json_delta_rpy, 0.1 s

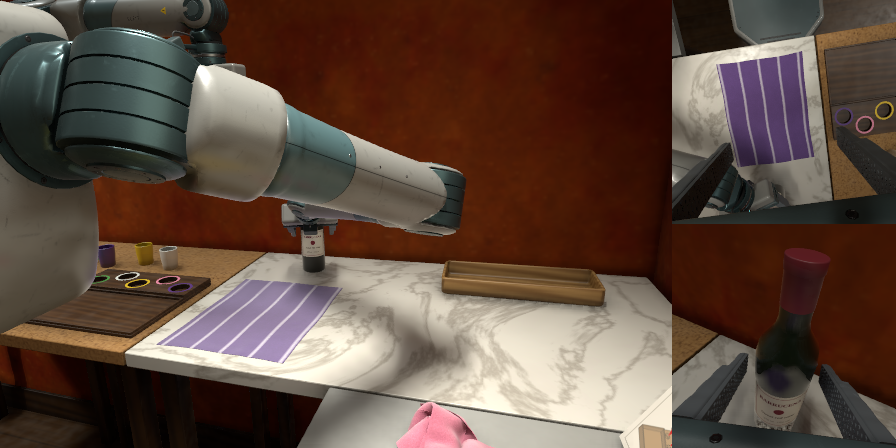R 825 -100 107, 81 29 -50, 34 -94 0, 88. L 522 -30 339, 0 0 -100, 0 100 0, 128. Base. Camera -255 -530 422, 92 31 -25, 31 -95 -4

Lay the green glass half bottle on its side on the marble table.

{"right": {"position": {"x": 0.1, "y": -0.3, "z": -0.7}}}
